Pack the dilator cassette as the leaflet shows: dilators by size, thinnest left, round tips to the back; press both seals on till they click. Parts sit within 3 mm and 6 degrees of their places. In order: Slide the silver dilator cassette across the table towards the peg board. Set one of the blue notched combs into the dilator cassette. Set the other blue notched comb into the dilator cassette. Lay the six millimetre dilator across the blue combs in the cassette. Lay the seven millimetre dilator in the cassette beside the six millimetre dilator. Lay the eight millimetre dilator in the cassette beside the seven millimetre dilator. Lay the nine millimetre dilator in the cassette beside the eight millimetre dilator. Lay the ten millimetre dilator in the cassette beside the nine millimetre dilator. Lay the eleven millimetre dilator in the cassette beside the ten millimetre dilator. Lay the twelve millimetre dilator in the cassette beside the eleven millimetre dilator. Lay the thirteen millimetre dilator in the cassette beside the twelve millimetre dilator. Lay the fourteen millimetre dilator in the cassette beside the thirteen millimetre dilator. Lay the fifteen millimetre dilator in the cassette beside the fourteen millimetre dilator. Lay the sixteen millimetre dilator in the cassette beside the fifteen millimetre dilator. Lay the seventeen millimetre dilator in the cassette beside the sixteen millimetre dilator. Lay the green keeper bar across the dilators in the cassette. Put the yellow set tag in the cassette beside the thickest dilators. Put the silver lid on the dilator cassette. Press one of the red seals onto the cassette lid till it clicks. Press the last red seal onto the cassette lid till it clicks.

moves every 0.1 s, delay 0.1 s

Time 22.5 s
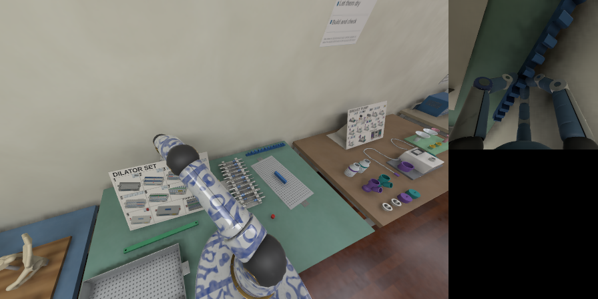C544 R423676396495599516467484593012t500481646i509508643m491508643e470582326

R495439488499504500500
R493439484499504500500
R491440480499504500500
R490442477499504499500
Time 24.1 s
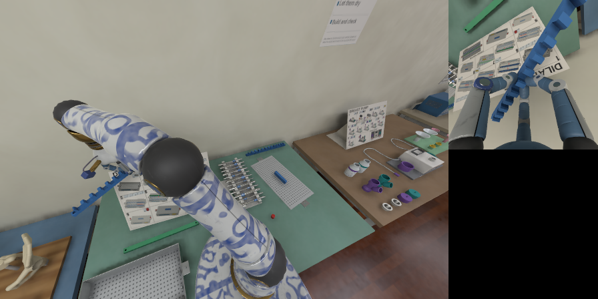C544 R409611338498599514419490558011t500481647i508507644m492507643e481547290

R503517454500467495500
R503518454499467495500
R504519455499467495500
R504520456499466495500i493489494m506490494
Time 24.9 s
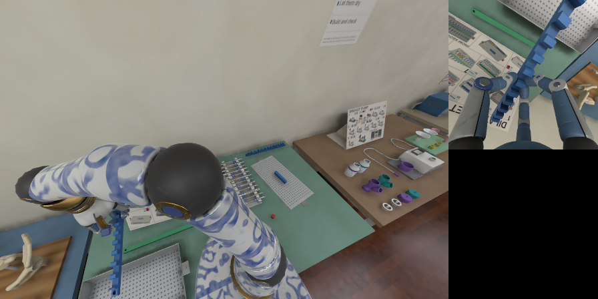C544 R412627300499599513407504464011t500481647i508507643m491507643e489541280

R504521458499467496500
R505521457499466496500
R505521458499467496500
R504521458499467495500
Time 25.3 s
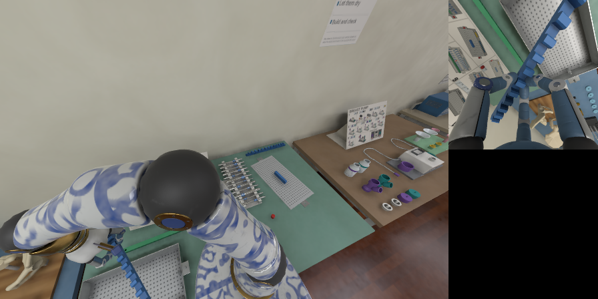C544 R413637282500599513436510424011t500481647i508507643m491507643e487542277

R504521458499467495500
R505522457499467496500i494489494m505490495e488506490
R505523458499467496500e486507489
R505527458499467496500e482511490
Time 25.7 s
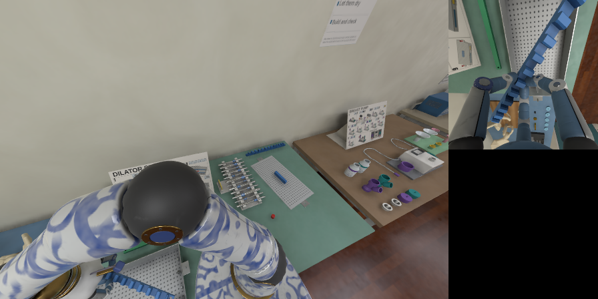C544 R415646263501599512481512403011t500481647i508507643m491507643e483544273

R504531460498468496500e480514491
R503531468498474497500
R503529477499482498500
R502523487499490499500
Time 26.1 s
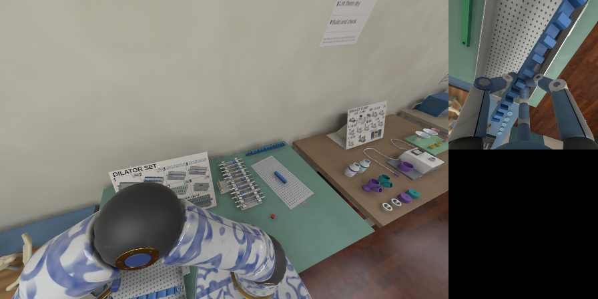C544 R416659247502599511526511404011t500481647i508507643m491507643e475550269

R501516494
R501510499500499500500
R500506500i495488494m504490496
hold
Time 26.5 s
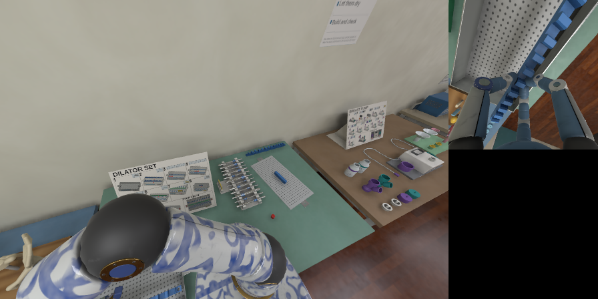C544 R417667243502599511535510407011t500481647i508507643m491507643e470553268

R500500500
hold
hold
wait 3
R498505502495499496500
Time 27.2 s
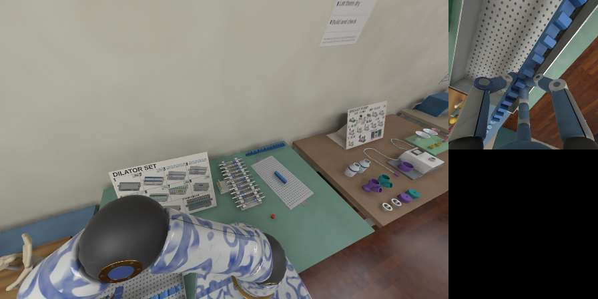C544 R417668243502599511535510407011t500481647i508507643m491507643e470554267

R497512504491498493500
R497518505492499493500t500518491i496488495m504491497
R498520502496499496500
R500520500
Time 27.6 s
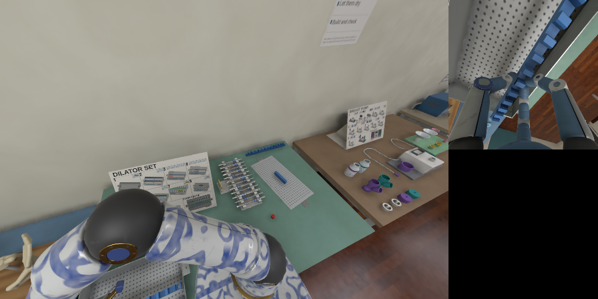C544 R416672244509600503537499407011t500481647i508507643m491507643e465558272

R500518500499500500500
R501511500
hold
hold
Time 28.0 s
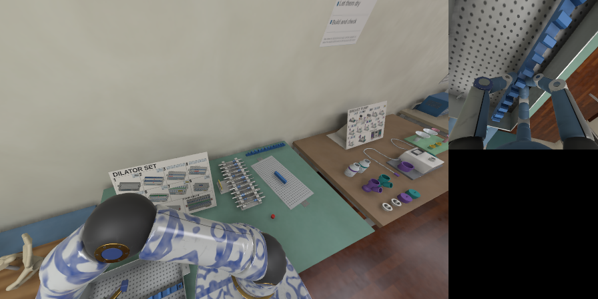C544 R416680244510599501538497407012t500481647i509507643m491507644e461562273

hold
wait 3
R500500501
R500503501498501500500
R500505500
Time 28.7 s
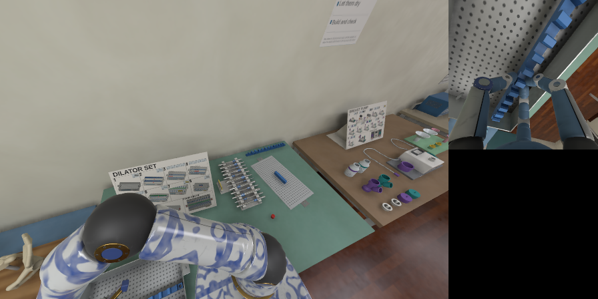C544 R416680245510599501538497407012t500481647i509507643m491507644e461562273

R500505500
R500505500499500500500t500519490i497488495m503490496
R501505500
R501505500
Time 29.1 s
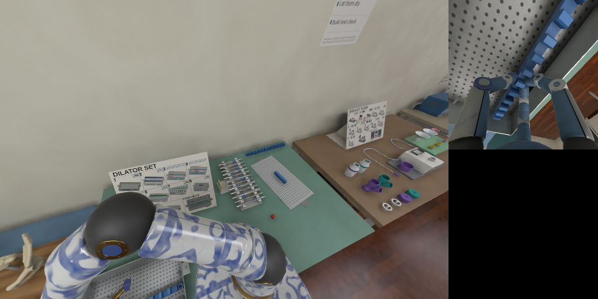C544 R416683245510599498537495407012t500481647i509506643m491507644e460564274

R501505500
R500505500
R500499500
Ri498488497
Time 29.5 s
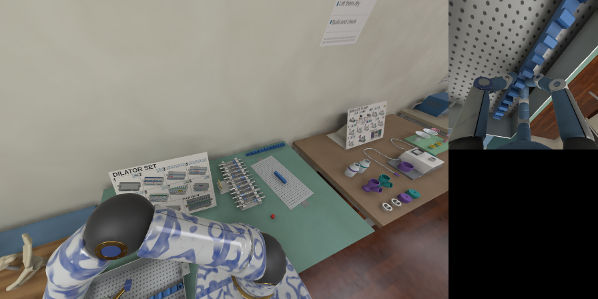C544 R416684244510599498537494407011t500480647i508506643m491507643e459565274

hold
hold
hold
hold
R501500501500500501500
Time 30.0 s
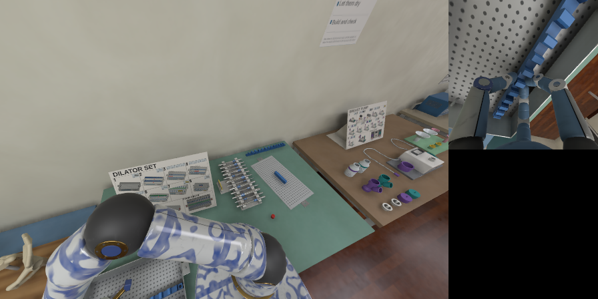C544 R416683244510599498537494407012t500481647i509506643m491507644e459565274

R501501502
R500501501
R500501500
hold
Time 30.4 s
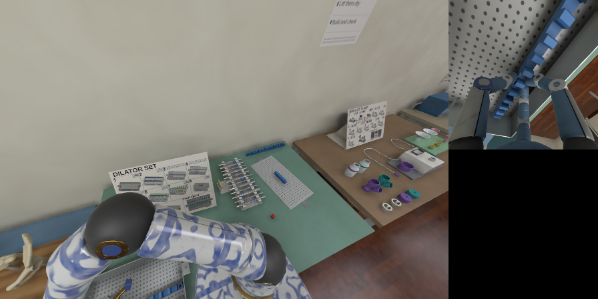C544 R416684245510600498537495407012t500481647i508506643m491507644e460564275

R501501499
hold
R502501499
R502501500
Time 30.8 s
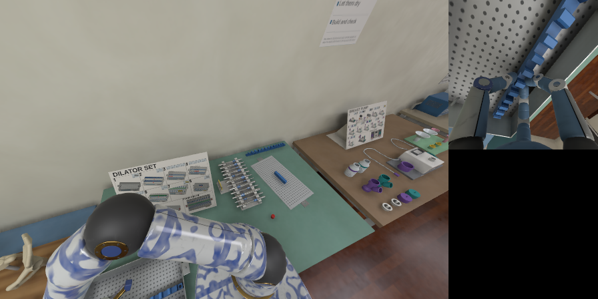C544 R416684244510600498537495407012t500480647i508506643m491507644e460564274

R502501501
R501499502
R500499502
hold
